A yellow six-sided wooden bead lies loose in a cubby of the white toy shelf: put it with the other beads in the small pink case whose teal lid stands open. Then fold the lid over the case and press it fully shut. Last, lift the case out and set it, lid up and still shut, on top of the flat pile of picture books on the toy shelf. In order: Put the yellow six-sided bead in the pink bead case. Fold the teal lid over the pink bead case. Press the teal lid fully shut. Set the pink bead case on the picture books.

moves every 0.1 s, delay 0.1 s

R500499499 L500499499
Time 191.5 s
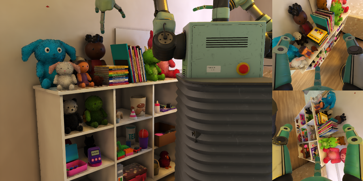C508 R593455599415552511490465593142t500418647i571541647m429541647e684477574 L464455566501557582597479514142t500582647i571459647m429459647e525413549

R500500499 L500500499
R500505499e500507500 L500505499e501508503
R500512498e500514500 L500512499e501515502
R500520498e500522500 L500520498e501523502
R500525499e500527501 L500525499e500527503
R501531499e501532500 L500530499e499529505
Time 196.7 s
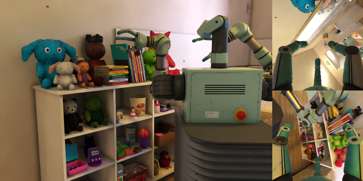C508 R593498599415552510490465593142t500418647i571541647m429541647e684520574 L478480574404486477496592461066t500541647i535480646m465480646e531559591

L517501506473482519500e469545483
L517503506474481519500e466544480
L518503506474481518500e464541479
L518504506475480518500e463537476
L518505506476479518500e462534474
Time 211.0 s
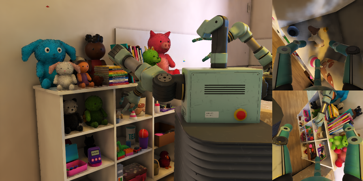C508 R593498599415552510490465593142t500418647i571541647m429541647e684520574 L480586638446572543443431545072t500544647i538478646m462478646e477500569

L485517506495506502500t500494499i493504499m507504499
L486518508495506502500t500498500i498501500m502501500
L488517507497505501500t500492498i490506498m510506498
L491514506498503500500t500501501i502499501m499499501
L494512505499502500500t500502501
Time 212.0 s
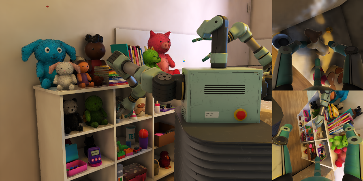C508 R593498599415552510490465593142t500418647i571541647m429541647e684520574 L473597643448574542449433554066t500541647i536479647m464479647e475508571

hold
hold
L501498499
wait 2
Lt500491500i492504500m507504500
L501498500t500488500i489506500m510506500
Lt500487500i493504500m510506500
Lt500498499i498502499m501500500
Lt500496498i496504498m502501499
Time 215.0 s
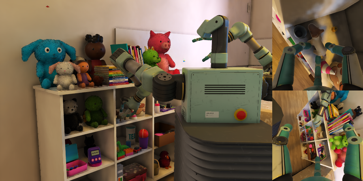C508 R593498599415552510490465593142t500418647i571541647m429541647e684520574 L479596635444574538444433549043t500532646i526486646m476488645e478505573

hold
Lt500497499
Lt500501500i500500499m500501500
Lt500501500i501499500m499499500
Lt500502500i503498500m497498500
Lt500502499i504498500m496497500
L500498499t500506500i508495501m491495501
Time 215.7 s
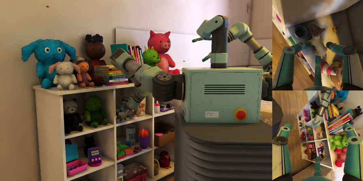C508 R593498599415552510490465593142t500418647i571541647m429541647e684520574 L479597635445574538444433549049t500536646i528485646m474487645e478505573

Lt500506500m492494501
Lt500503501m493495502
Li502498500
Lm498498501
L502494498i501499500
L506486495
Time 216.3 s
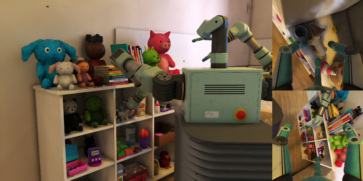C508 R593498599415552510490465593142t500418647i571541647m429541647e684520574 L479596635445574538444433549065t500541647i535480647m465480647e478505573

L510478490501501499500
L514475484503503498500
L516476476505507497500e483486480
L518479467508512495500
L518482461509515493500t500494500i496502500m505502500
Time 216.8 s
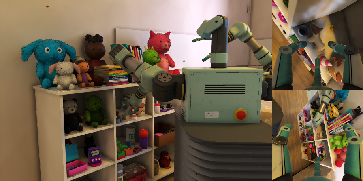C508 R593498599415552510490465593142t500418647i571541647m429541647e684520574 L484588629448574543445433549065t500541647i535480647m465480647e474498566

L516486461510517492500
L511490464508518491500t500494500i496502500m505503500
L504496469507519491500t500496500i496502500m504503500
L499498472505519490500t500498500i499501500m501501500
L497500474505519490500t500493498i492505498m508505498e447551431
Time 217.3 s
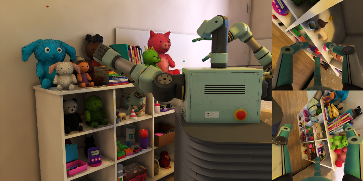C508 R593498599415552510490465593142t500418647i571541647m429541647e684520574 L490584615472572563450433555052t500533647i530483647m471483647e453505545

L497500475505519490500t500499500i498501500m501501500e454561427
L496501477505517491500e462575426
L498500480504516492500i501499501e475586432
L499500485503513494500t500501500m499499500e488589446
L500500489503510496500
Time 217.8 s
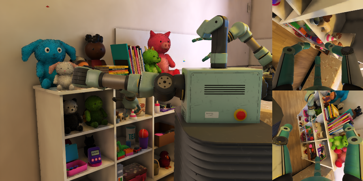C508 R593498599415552510490465593142t500418647i571541647m429541647e684520574 L489584605499570572456435563047t500532647i528484647m473485647e438537514

L500500493502506498500
hold
hold
hold
hold
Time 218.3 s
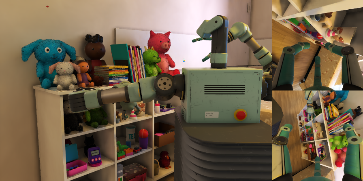C508 R593498599415552510490465593142t500418647i571541647m429541647e684520574 L489585603507568573459435564048t500532647i528484647m473484646e439549508

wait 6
L500499499500499500500
L500499499499499499500e501501503
L501500499499498499500e500502503
L501501500499498498500e501506503
L502502500498498498500e501503506
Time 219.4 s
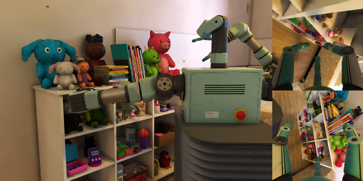C508 R593498599415552510490465593142t500418647i571541647m429541647e684520574 L490585603506569572457436564048t500532647i528484647m473484646e439550509

L502502500498497498500e501505506
L503502500497497498500e501504508
L503502501498496499500e502503511
L504502501497497498500e502503511
L504502501497496498500e503503513
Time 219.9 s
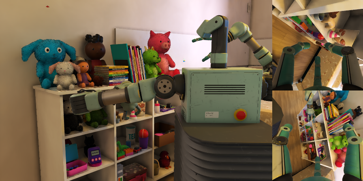C508 R593498599415552510490465593142t500418647i571541647m429541647e684520574 L491587604504571570452440564048t500532647i528484647m473484646e440552512

L505502502497497498500
L505501502497496499500
L506501503497497499500e504504516
L507500503496497499500e504502518
L507499504497497500500e504500519
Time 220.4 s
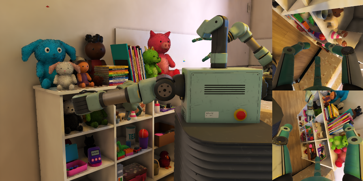C508 R593498599415552510490465593142t500418647i571541647m429541647e684520574 L493588605503575566448445565048t500532647i528484647m473484646e441554518

L507498504497497500500e505500520
L506497504497497501500e504500519
L505496504497497502500e505500520
L504495504498497502500e505497519
L504494505498497503500e504496519
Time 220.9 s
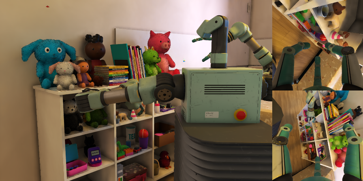C508 R593498599415552510490465593142t500418647i571541647m429541647e684520574 L495588607499578563445447565048t500532647i528484647m473484646e442553526

L503494505499497503500e504492518
L503493504499497503500e504492517
L502492504499497503500e504492516
L501491503499498504500e504492515
L500491503499498504500e504492514
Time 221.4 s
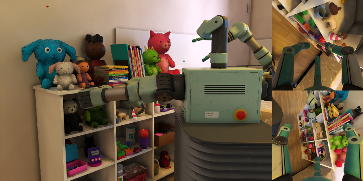C508 R593498599415552510490465593142t500418647i571541647m429541647e684520574 L496585610492579561445445563048t500532647i528484647m473484646e444549533

L499492503500498504500e504493512
L499492503500498503500e503493510
L498493502500498503500e503492509
L498493501500498503500e503495508
L499494501e503495507
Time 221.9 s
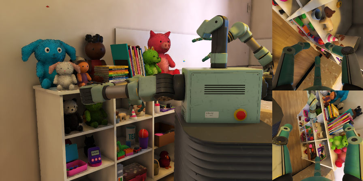C508 R593498599415552510490465593142t500418647i571541647m429541647e684520574 L495583611486578561446443562048t500532647i528484647m473484646e445545537

L500495501
L500497500500499501500
hold
hold
hold
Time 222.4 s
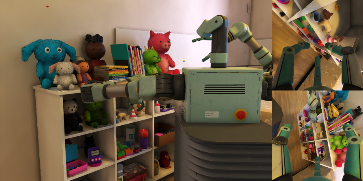C508 R593498599415552510490465593142t500418647i571541647m429541647e684520574 L494582611484578560446442561048t500532647i528484647m473484646e445545538

hold
hold
L501498500
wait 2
L498497507503498502500t500499500i499501500m501500500
L495497515505496505500
L491496525508494508500
L489496531510492510500
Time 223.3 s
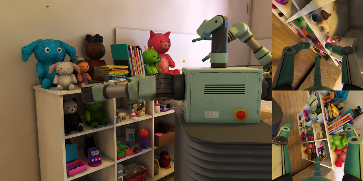C508 R593498599415552510490465593142t500418647i571541647m429541647e684520574 L493581615480576562446438558046t500531647i527485647m473484646e447546541

L487495535511491511500
L487496535510490512500
L486496535509490512500
L487497535508489513500
L486498535508489513500
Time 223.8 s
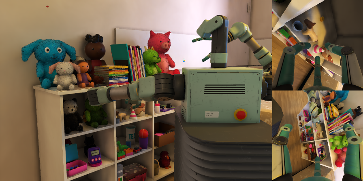C508 R593498599415552510490465593142t500418647i571541647m429541647e684520574 L486580630460562568451423541046t500531647i527485647m473484646e454552551

L486499534507488513500
L484501534506488513500
L483502534504487513500
L480505533503487512500
L478507532502486511500
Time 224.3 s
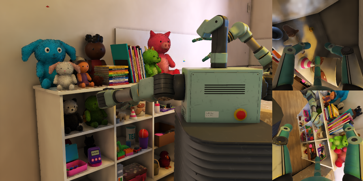C508 R593498599415552510490465593142t500418647i571541647m429541647e684520574 L479581645437546563461412526046t500531647i527485647m473484646e464558563

L475511529501486509500
L474513525500486507500
L473515520499487503500
L473516515499489501500
L475515511499491499500
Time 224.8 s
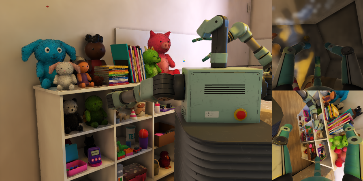C508 R593498599415552510490465593142t500418647i571541647m429541647e684520574 L467586656421539548466408519046t500531647i527485647m473484646e474560571

L479513507499493498500
L487507503
L494503501500498499500e503497504
hold
hold
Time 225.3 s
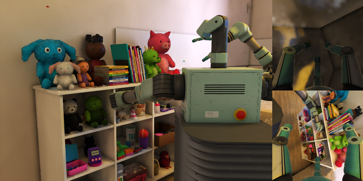C508 R593498599415552510490465593142t500418647i571541647m429541647e684520574 L460591659418541541463409517046t500531647i527485647m473484646e476560573

hold
L494501500499499499500
L487505500498497498500
L481508501498496497500
L481510501498496497500
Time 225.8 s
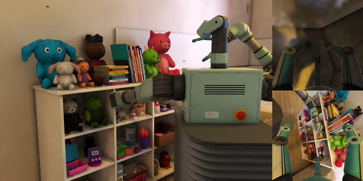C508 R593498599415552510490465593142t500418647i571541647m429541647e684520574 L457592659418542538462409518046t500531647i527485647m473484646e476559573

L484509501498497496500
L487508501498498496500
L491507501499498496500
L493507501499498497500t500496500i496502500m503502500
L495507501499499497500t500495500m504503500
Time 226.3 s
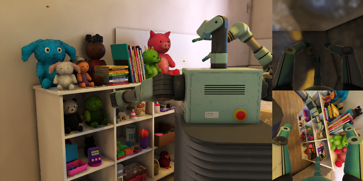C508 R593498599415552510490465593142t500418647i571541647m429541647e684520574 L451597660419548534456412518045t500531647i527485647m474484646e477559574

L497506501t500495500i496502500
L499503500499500499500t500495500i496502500m504503500
L501501499t500495500i496502500m504502500
L501500498t500495500i496503500m504502500
L501500498t500495500i496503500m504502500
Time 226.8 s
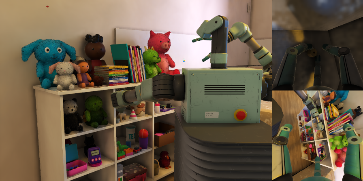C508 R593498599415552510490465593142t500418647i571541647m429541647e684520574 L449600660420550532454413519030t500522647i520488647m479488646e478559574

Lt500495500i496503500m504502500
Lt500495500i495502500m504502500
L501498499t500495500i495502500m504502500
Lt500495500i495502500m504503500
Lt500495500i495503500m504503500
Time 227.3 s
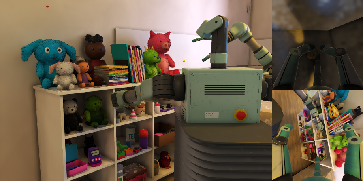C508 R593498599415552510490465593142t500418647i571541647m429541647e684520574 L450600660420550532454413519016t500514647i514492647m485491647e478560574

Lt500495500i495503500m504503500
Lt500495500i495503500m505502500
Lt500495500i495503500m505502500
Lt500495500i495503500m505503500
Lm505503500
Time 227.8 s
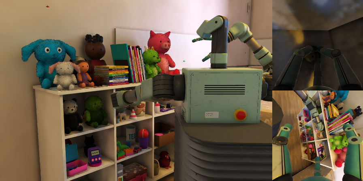C508 R593498599415552510490465593142t500418647i571541647m429541647e684520574 L450600660420550532454413519001t500507647i508495648m491495647e478560574

Lt500498499i497502498m502501499
Lt500494497i493505496m506504497
hold
Li493505496m506504497
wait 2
Lt500498498i496503497m502502497
Lt500510499i507496499m493496499
Lt500519499i516491499m485491499
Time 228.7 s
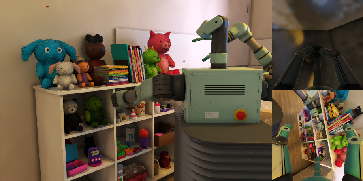C508 R593498599415552510490465593142t500418647i571541647m429541647e684520574 L450600660420550532454413519002t500509647i507496647m492495646e478560574

Lt500519500i517490500m484491501
Lm488493501
Lt500505500i506497500
Lm498499500
hold
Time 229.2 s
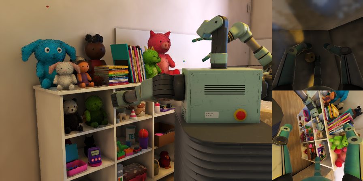C508 R593498599415552510490465593142t500418647i571541647m429541647e684520574 L450600660420550532454413519039t500528647i524486647m476486647e478560574

L502498499500499499500
L504498498500497499500
L507498498500496498500
L508498497500496498500
L507497497499496498500
L507497497499496498500
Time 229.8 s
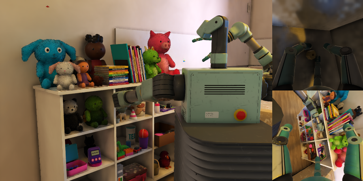C508 R593498599415552510490465593142t500418647i571541647m429541647e684520574 L452600660419552528451415517039t500528647i524486647m476486647e480560576

L507498497499495498500
L507498497500496498500
L505498497500496499500
L503498498
hold
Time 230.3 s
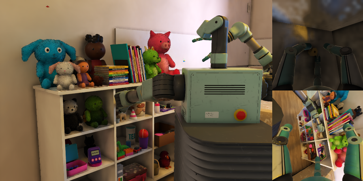C508 R593498599415552510490465593142t500418647i571541647m429541647e684520574 L454600659419554523448416515039t500528647i524486647m476486647e483560578

hold
L502498499
hold
hold
L501499498
Lt500496500i496502500m504503500
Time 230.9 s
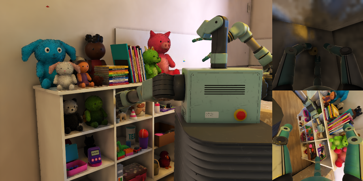C508 R593498599415552510490465593142t500418647i571541647m429541647e684520574 L455600659419554523448416515039t500528647i524486647m476486647e483560578

Lt500495500m505503500
Lt500495500i496503500m505503500
Lt500495500i495503500m505503500
Lt500495500
Lt500497499i496502498m505503498
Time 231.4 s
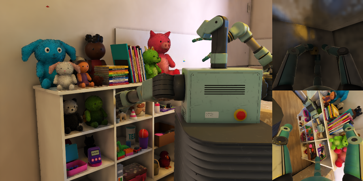C508 R593498599415552510490465593142t500418647i571541647m429541647e684520574 L455600659419554523448416515025t500520647i519490647m482490647e483560578

Lt500495498i492504496m509504496
Lt500499500i497501499m502500499
Lt500501501i497500501
Lm502499500
Li496500500m503499500
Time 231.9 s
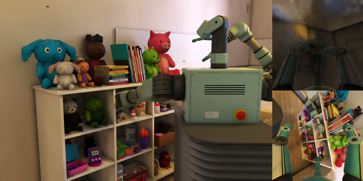C508 R593498599415552510490465593142t500418647i571541647m429541647e684520574 L455600659419554523448416515023t500518646i518491648m482491647e483560578

Li496500499
hold
L501498499i495500498m504501499
hold
L501496499500501501500m505501498
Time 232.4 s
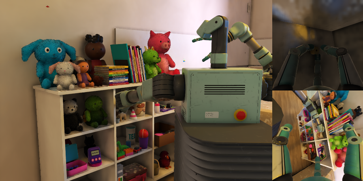C508 R593498599415552510490465593142t500418647i571541647m429541647e684520574 L455600659419554523448416515023t500519647i517490647m482490648e483560578

L502494499501502502500
L502492499501502504500i495501498m506501498
L503492499501502504500m506501498
L504491499501503505500
L506489499502504505500i494501498m507501498
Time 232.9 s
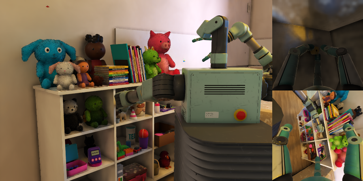C508 R593498599415552510490465593142t500418647i571541647m429541647e684520574 L455598659417550526452413515023t500519647i517490647m482490647e482560577

L506488498502505506500
L507488498502505506500i494501497m507501497
L506489497502505505500i493501497
L507489498502505505500m507501497
L505491498502504504500m507501497
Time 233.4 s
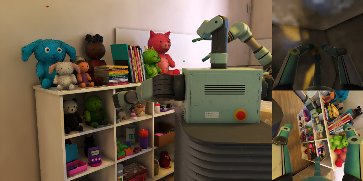C508 R593498599415552510490465593142t500418647i571541647m429541647e684520574 L458593659416543534461410516023t500519647i517491647m483491647e479561575

Lm508501497
Li492501497
hold
hold
L508490495501504500500m508501498
L517481491502508499500i491501497m509501498
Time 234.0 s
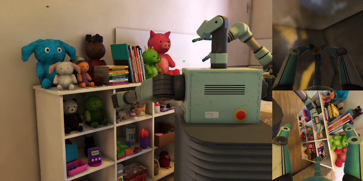C508 R593498599415552510490465593142t500418647i571541647m429541647e684520574 L459592659416540536463408516022t500519647i517491647m483491647e478561574

L527473484504513498500e478492486
L532472480505514496500
L535475474506514494500m509502497
L536480470507513491500i490501497m509502496
L535487462506512487500
